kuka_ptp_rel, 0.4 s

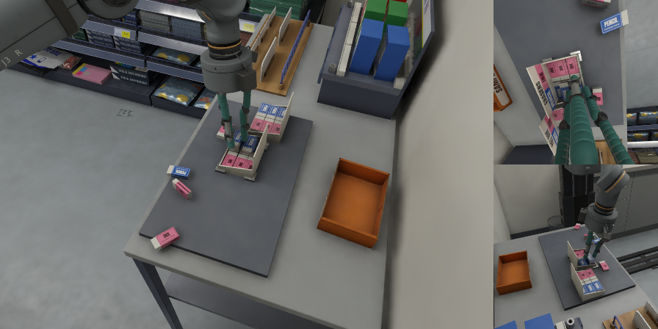R joints -5 28 72 53 -33 71 116, 630 -221 911, -15 -15 -98, -49 87 -6, 29. Torso joints 868. Camera 122 -396 1483, 60 17 -78, 31 -95 4

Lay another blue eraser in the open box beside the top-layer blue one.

PTP_REL {A1 1.48, A2 -1.41, A3 1.84, A4 -2.29, A5 -0.14, A6 0.52, A7 -0.35}
GRIP(26.1)
